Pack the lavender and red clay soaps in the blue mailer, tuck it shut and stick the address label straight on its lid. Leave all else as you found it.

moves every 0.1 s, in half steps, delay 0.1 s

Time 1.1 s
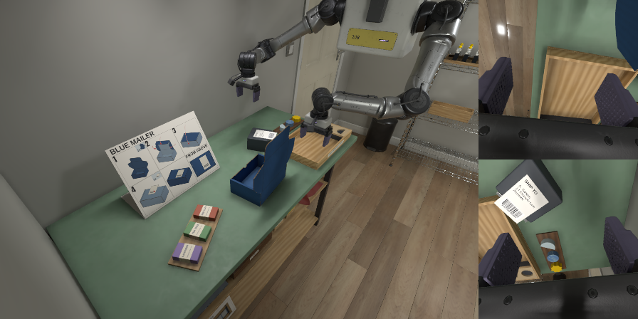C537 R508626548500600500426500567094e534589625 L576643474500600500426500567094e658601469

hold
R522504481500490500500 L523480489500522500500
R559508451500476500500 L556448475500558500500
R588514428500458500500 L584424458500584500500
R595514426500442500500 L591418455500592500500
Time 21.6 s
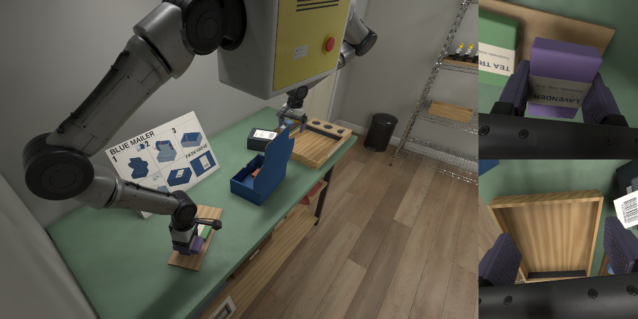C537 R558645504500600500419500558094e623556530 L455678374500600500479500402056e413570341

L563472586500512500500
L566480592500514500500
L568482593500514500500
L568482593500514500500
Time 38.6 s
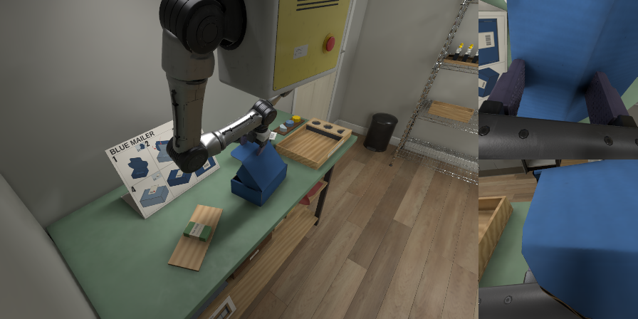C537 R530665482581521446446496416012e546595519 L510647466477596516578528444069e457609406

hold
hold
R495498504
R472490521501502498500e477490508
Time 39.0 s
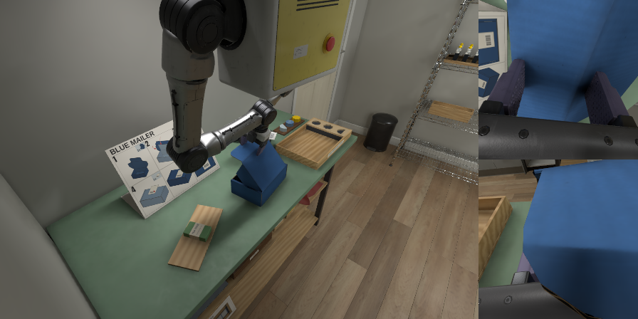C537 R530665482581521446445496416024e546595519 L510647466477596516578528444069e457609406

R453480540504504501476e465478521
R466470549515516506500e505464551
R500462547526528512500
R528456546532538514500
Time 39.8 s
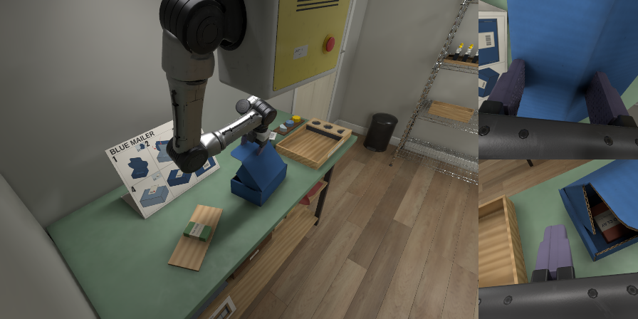C537 R531652497553552433418509443000e567580539 L509647466477596516578528444069e457609406

R555508476538542516500
R559518464537542517500
R561522461537542517500
R558524459535542516500
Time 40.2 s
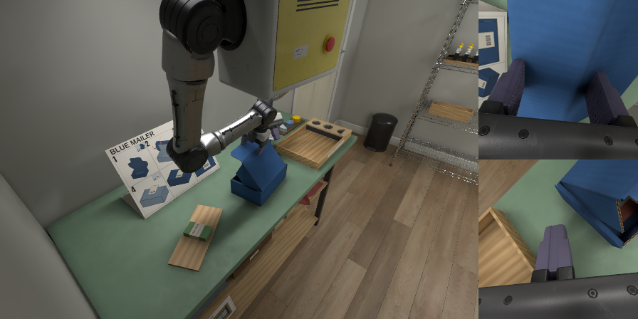C537 R543654492525575438404510473000e591571541 L510647466477596516578528444069e457609406

R557524457535542516500
R549522457537542517500
R539522451537542517500
R521524445537540517500
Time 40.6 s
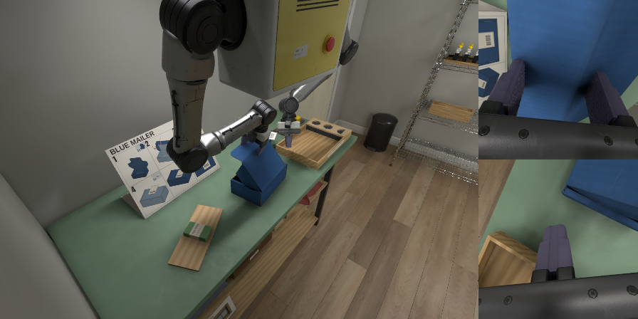C537 R554659483499590457400501505000e609566535 L510647466477596516578528444069e457609406

R504524441535540516500
R489524437537540517500
R484526434538542516500
R481526431540544517500
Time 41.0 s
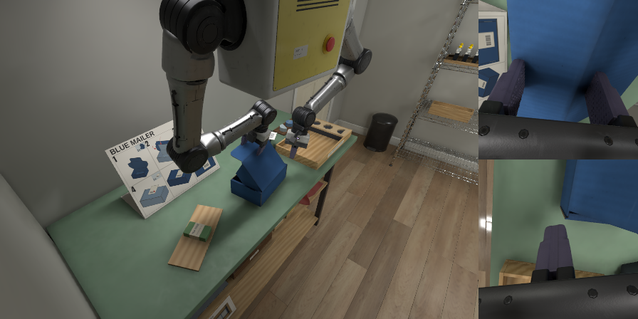C537 R555664470479596484406485531000e619573520 L510647466477596516578528444069e457609406

R480524433538542516500
R472528434534536515500
R459532435528530513500
R439540438518520509500
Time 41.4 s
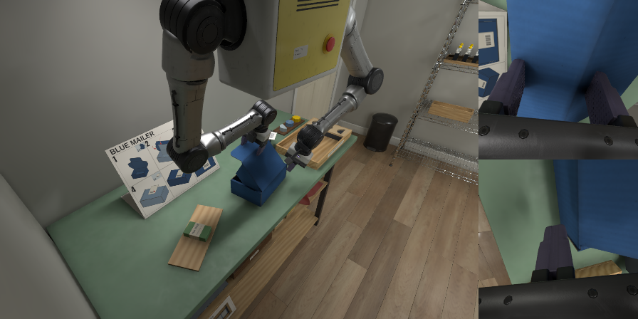C537 R550670456468593515421465550000e623586494 L510647466477596516578528444069e457609407

R430542443 L498502499498500499500
R438536469504502501500e445544459 L496512502489500484500
R462524494 L496526502478498469500
R481512508 L500536500473498463500
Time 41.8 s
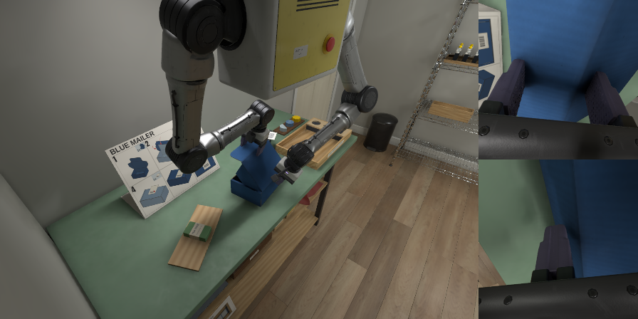C537 R537677446467591524425459552000e613597477 L509648466484598511580519443069e457609406

L509538494473500463500
L516538489480500470500
L517538488488500483500
L519534484496500495500
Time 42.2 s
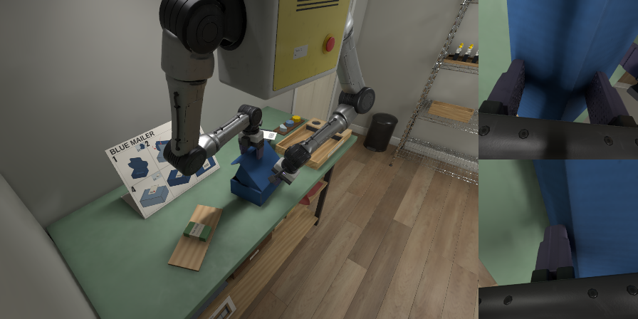C537 R536678447467591524425459552000e611599477 L511656465508600495581491443070e456610404

R499500502 L519528484500500503500
L517526488500500503500
L510526493498500499500
L502526497493500490500
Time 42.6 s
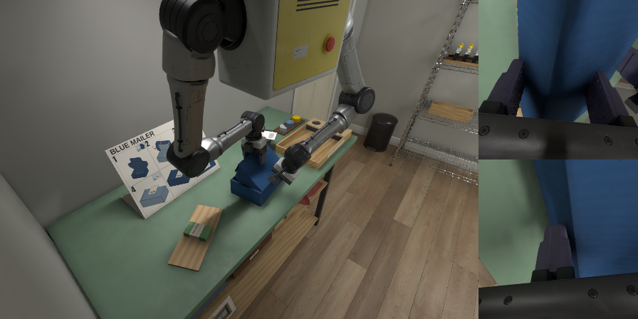C537 R536678447467591523425459552000e611599477 L514661463508600494581491443070e459610402

L497528500488500483500
L495528504487500480500
L495528504486500482500
L496520502491500488500
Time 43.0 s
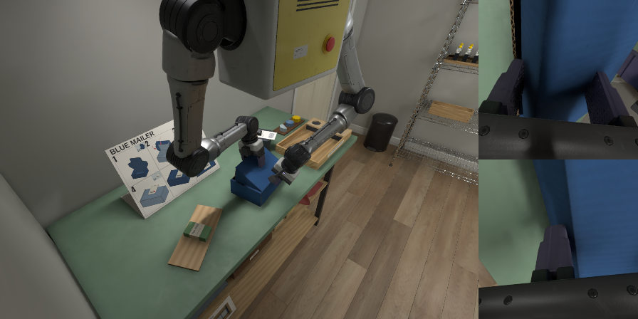C537 R536678447467591523425459552000e611599477 L513666463520597486579476444070e458610403

hold
hold
hold
L483492512508500513512
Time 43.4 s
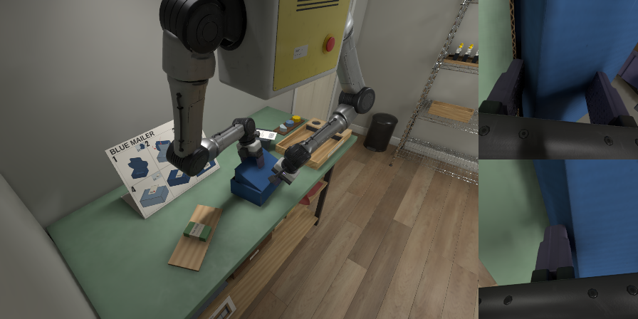C537 R536678447467591523425459552000e611599478 L513668464524596484578471445070e458610403

L468484523515500521500
L464494525515500521500
R504494498500502500540 L475512517511500516500
R526464492493508502540 L487524508509500514500
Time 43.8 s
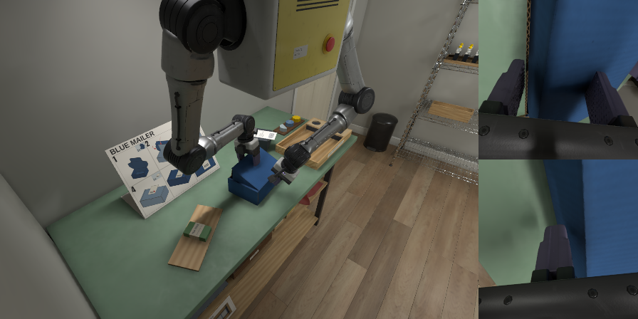C537 R536678447467591524425459552000e611599478 L507666467513599491581484443073e456609404

R547430487485514504540 L494528505509500514500
R556418502475526507540 L499528502508500513500
R546424522466536512540 L500526500506500509500
R532448544460540513536 L500524500504500505500
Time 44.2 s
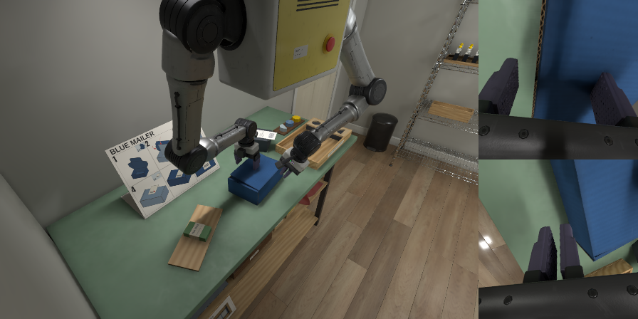C537 R544665447466593516435464567013e621592480 L506671468505600497582494443082e457609405

R519468554459542512500 L500520500
R511484563460542513500
R510490564459542515500
R507490568459542515500
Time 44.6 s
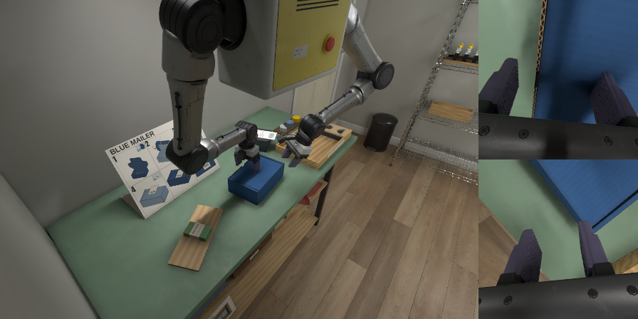C537 R548658459460592500462483591044e630580492 L506674468504600497582495443082e458610405

R506488569459542512500 L500502497502500504512
R507490568459542512500 L497470488
R506490569459542515500 L492436474
R506490566459542515500 L483430450
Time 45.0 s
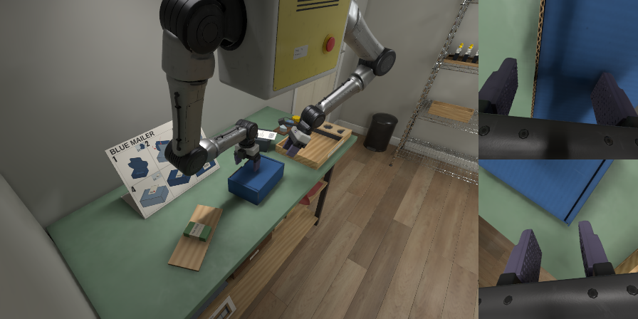C537 R549656473450585487492510599044e633570504 L505670467503600498582496443088e457610404

R508490570460542513500 L475446427
R506492566460540513500 L470462406500500503500
R504496568460540513500 L466468398e446482415
R505500571460542513500 L464472394502500501500
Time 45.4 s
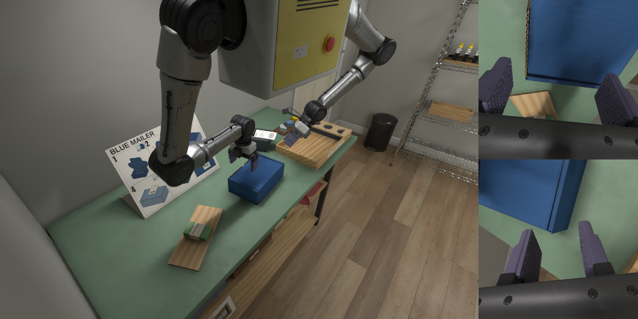C537 R551654487437575481519539590044e634561511 L500659451502600499582498443094e449609391

R505504571460542513500 L461472394
R504506568460542513500 L465472392500500503500
R504506572460542513500 L466472398
R504508572459542515500 L474478418
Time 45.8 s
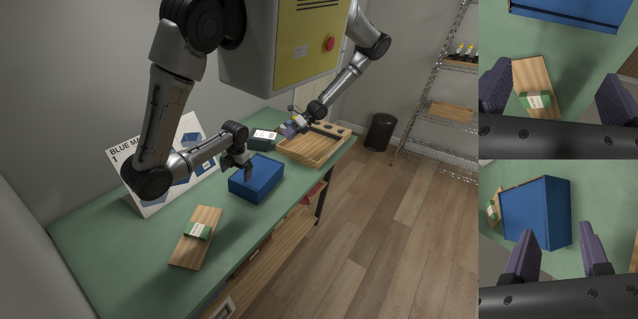C537 R551655502425563482539565565044e632558518 L493653429500600500582499443094e438603372

R505510574459542515500 L483486442
R506508572460540513500 L491494471
R505508574459542512500
R505508574459542512500
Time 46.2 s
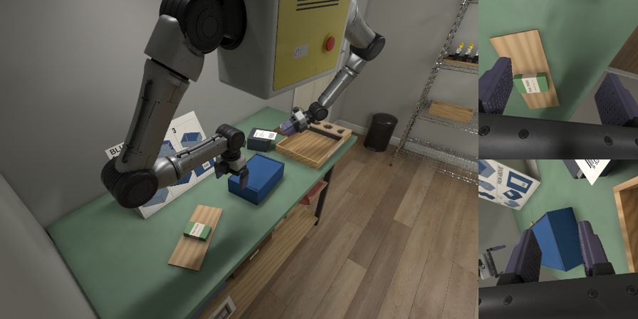C537 R553656518415551489546584530044e628559522 L490650418500600500582500443094e433597360

R506508569463538513500
R505506544477524508500
hold
hold
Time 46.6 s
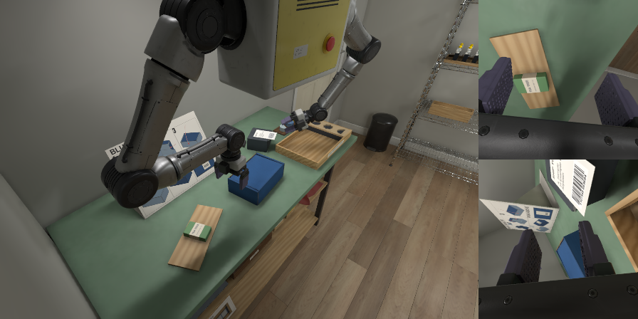C537 R553658529410544498544590500044e625562523 L490650418500600500582500443094e433597360

hold
hold
hold
R489528504500522500500e502536467
R477556511500542500500
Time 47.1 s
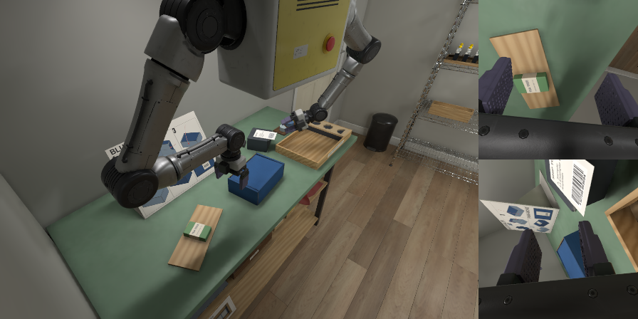C537 R553658530410544500544590500044e625562523 L490650418500600500582499443094e433597360

R471564506500546500500
R468548513500536500500
R460528517501522498500
R455512517501510498460
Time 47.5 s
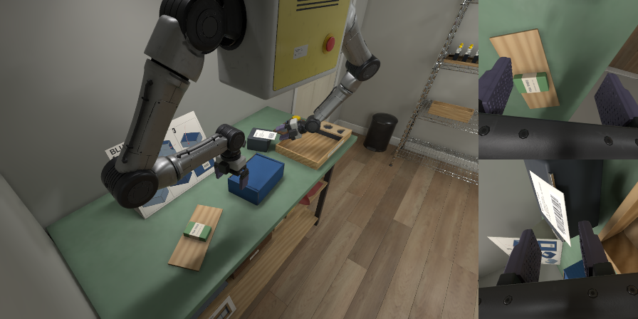C537 R547670532413543525542590488044e624576511 L490650418500600499582499443094e433597360

R466502512500504500460
R485500506500500500460
hold
R500500500500500500460
